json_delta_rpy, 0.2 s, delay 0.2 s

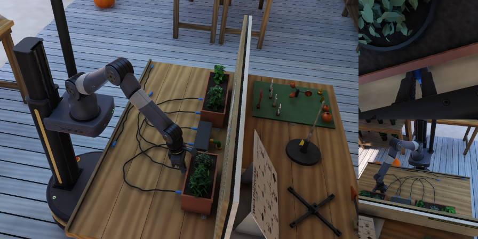R 640 -245 43, 26 0 -97, 1 -100 0, 12. Base. Camera 782 -1209 1222, -13 73 -67, 98 20 3

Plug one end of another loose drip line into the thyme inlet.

{"arm": {"position": {"x": 1.3, "y": -0.4, "z": 0.3}, "grip": 0.00}}
